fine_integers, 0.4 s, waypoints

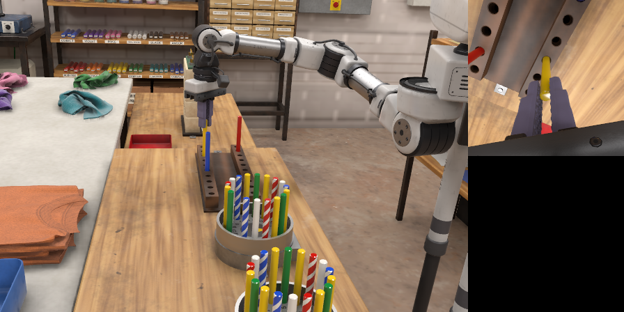R 771 -152 133, 0 -1 -100, 52 85 -1, 10. Base. Camera 463 1104 555, 16 -91 -37, -98 -19 4
77059,-15156,13337,8510,30212,-135,1041,0,0,0

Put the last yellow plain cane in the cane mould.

76480,-13546,23348,8511,30199,-129,44,8,-12,0
